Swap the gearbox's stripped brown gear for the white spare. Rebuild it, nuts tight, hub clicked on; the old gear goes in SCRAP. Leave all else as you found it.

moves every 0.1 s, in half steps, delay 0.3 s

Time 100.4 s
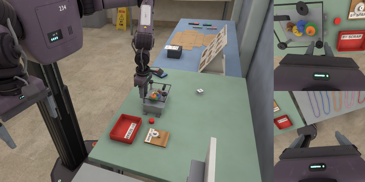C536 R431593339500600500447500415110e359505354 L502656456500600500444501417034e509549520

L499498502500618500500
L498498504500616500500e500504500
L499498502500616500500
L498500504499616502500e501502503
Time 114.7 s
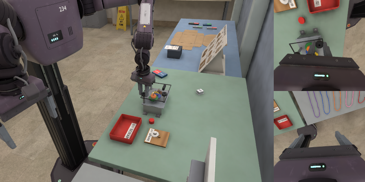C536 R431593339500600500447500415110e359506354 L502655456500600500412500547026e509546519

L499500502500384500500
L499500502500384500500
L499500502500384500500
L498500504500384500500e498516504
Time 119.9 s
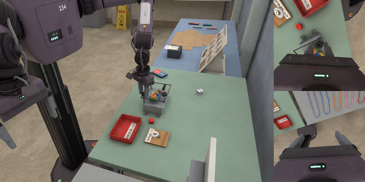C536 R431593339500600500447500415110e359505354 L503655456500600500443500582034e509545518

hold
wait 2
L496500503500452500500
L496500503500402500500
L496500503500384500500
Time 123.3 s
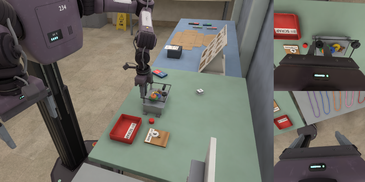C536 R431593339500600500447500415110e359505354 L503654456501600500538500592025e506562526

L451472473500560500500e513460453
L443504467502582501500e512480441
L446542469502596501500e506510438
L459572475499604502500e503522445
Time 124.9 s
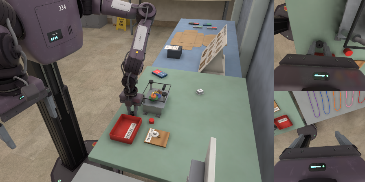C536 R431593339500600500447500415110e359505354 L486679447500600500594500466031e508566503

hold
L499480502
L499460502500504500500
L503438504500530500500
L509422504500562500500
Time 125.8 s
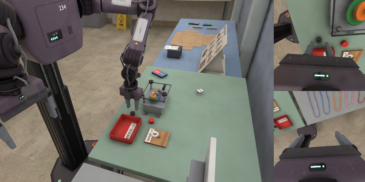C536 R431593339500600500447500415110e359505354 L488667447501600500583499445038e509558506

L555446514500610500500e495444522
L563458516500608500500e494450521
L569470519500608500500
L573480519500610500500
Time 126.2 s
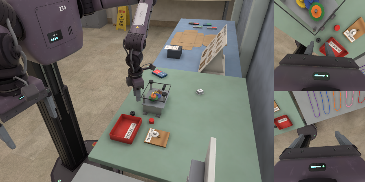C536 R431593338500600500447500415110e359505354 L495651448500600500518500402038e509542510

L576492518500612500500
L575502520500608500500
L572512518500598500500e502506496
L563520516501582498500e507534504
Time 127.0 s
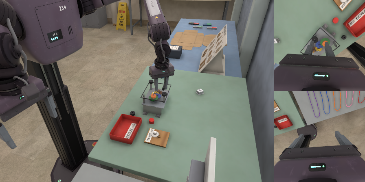C536 R431593339500600500447500415110e359505354 L526647455500600500402500480038e508535515

hold
hold
hold
hold
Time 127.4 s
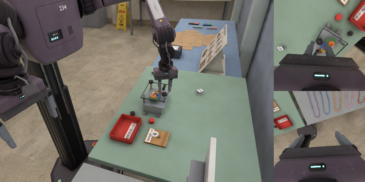C536 R431593339500600500447500415110e359505354 L529650456500600500400500490038e509538515

L500500500
hold
hold
hold
L497512501e503520495
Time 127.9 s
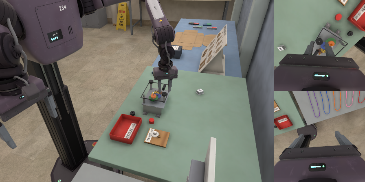C536 R431593339500600500447500415110e359505354 L529650456500600500400500490038e509538515

L496526503e504534493
L498530504e504528493
L499522502e503516490
Le501510494
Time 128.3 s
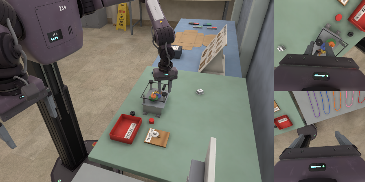C536 R431593339500600500447500415110e359505354 L529651456500600500400500490038e509540515

L496502503
hold
L499498502500500500462
hold
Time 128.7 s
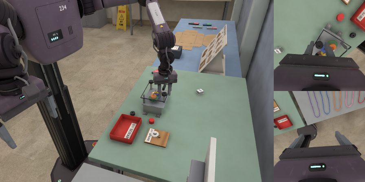C536 R431593339500600500447500415110e359505354 L529656456500600500400500490038e509544515

hold
hold
hold
hold
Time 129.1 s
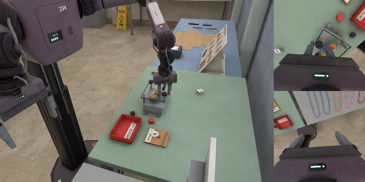C536 R431593339500600500447500415110e359506354 L529656456500600500400500490038e509544515

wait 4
L496498503
hold
hold
L496498503500454500500
L496498503500408500500
L496498503500392500500
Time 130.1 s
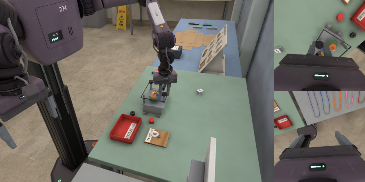C536 R431593339500600500447500415110e359506354 L529656456500600500400500490026e509544515

L496498503500392500500
L495498502500392500500e502518501
L495498502500390500500
L495498502500390500500
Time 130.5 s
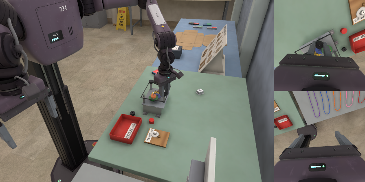C536 R431593339500600500447500415110e359506354 L529656456500600500426500433026e509548517

L495498502500392500500
L495498502500392500500
L495498502500392500500e499516497
L496498500500392500500
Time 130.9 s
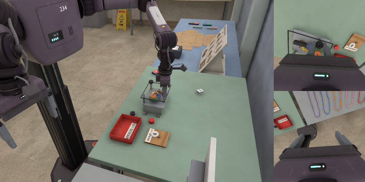C536 R431593339500600500447500415110e359506354 L529656456500600500499500400026e509552519

L496498500500392500500
L496498500500390500500
L496498500499390502500
L496498500499392502500e498514499
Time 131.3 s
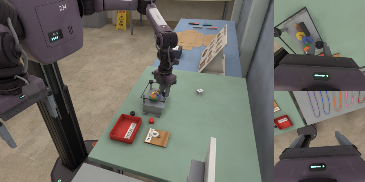C536 R431593339500600500447500415110e359505354 L529656456501600500571500430026e508556521

L496498500500392500500
L496498500500392500500
L496498500500392500500
L496498498500392500500
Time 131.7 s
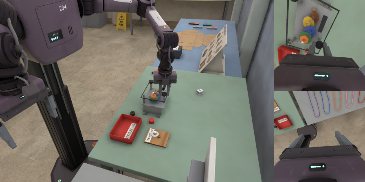C536 R431593339500600500447500415110e359505354 L529656456501600500600499504026e508560522

L498498499498392499500e498510499
L497498501498392499500
L497498501500400500510
L497498501500438500508
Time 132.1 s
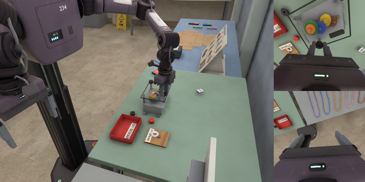C536 R431593339500600500447500415110e359505354 L529656456500600500565499576026e507564523

L497498501498478499500
hold
hold
L499498502500500500500
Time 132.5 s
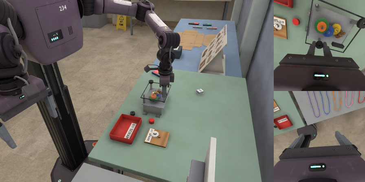C536 R431593339500600500447500415110e359505354 L529656456500600500513500599026e506566523

L499498502500508500500
L499498502500550500500
L499500502500592500500
L499500502500612500500e505484489
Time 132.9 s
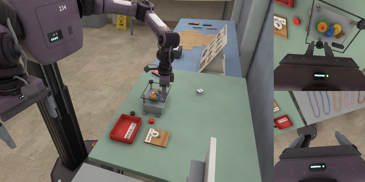C536 R431593339500600500447500415110e359505354 L529655456500600500513500599034e506566523

L499498502500616500500
L499498502500618500500
L497498501500618500500e504482491
L497498501500618500500
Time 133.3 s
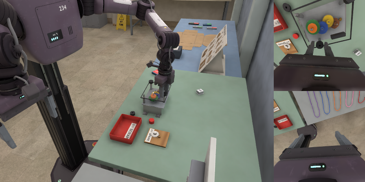C536 R431593339500600500447500415110e359505354 L529656456500600500573500569034e507564523

L499498502500618500500
L498498504500618500500e504480493
L499498502500616500500
L497498501500616500500
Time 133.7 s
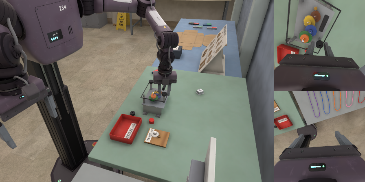C536 R431593339500600500447500415110e359505354 L529655456500600500599500486034e508560522

L497500501500618500500
L499498502500618500500e503480490
L499498502500616500500
L499498502500616500500e504478484
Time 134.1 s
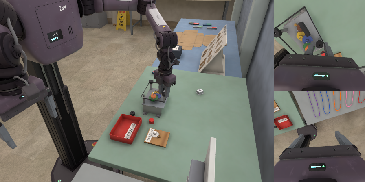C536 R431593339500600500447500415110e359505354 L529656456500600500552500415034e508556520

L499498502500618500500
L499498502500618500500
L499500502500616500500e502480483
L496498503499616502500
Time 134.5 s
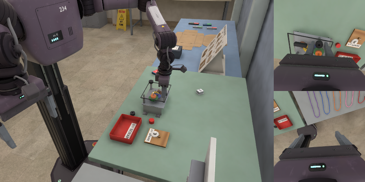C536 R431593339500600500447500415110e359506354 L529655456500600501467501406034e509551519

L499498502499618502500
L499500502500616500500
L499498502498616499500e500492491
L496498503500618500500e501502498
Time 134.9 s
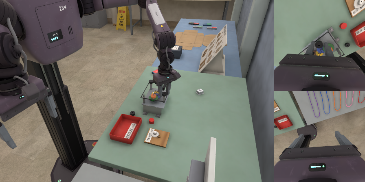C536 R431593339500600500447500415110e359505354 L529655456500600500406500466034e509546516

L496498503500610500466
L499500502500568500500
hold
hold
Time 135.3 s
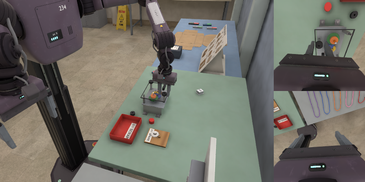C536 R431593339500600500447500415110e359505354 L529655456500600500414500551034e509544515

L498498504500500500500
hold
hold
hold
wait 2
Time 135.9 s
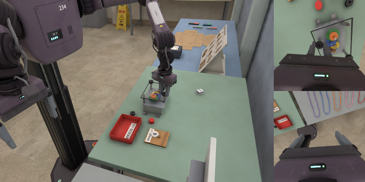C536 R431593339500600500447500415110e359505354 L529656456500600500426500567025e509543514

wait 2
L500498504500450500500
L500498504500402500500
L498498504500384500500
L497498505500382500500
L497498505500382500500
L497498505500384500500
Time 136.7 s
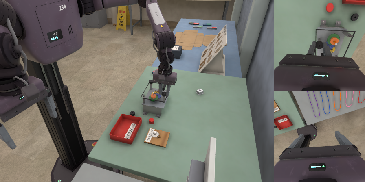C536 R431593338500600500447500415110e359505354 L529656456500600500404500527025e509546516

L496498504500384500500
L496498504498384499500e499518502
L496498504498382499500
L496498504500382500500
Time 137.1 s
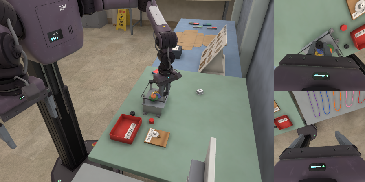C536 R431593339500600500447500415110e359505354 L529655456500600500413500451025e509551519

L494498504499382502500
L494498504499384502500
L495498502499384502500e499518497
L495498502499384502500
